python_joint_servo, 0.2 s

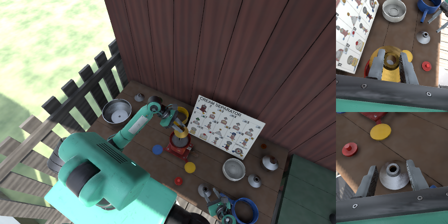R joints -38 16 17 120 -105 61 -73, 326 -284 85, 52 64 -57, 77 -64 -1, 51. L joints 22 9 -22 116 -123 96 -36, 503 3 298, 8 -74 -67, -99 -10 0, 26. Torso joints 725. Base. Camera 66 -189 1227, 45 28 -85, 51 -86 -2
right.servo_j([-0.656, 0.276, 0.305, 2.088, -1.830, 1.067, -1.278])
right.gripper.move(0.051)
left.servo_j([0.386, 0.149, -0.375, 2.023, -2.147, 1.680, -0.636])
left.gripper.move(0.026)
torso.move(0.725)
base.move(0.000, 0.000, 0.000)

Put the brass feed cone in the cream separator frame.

right.servo_j([-0.654, 0.275, 0.303, 2.089, -1.833, 1.067, -1.275])
left.servo_j([0.359, 0.162, -0.380, 2.011, -2.151, 1.649, -0.665])
left.gripper.move(0.000)
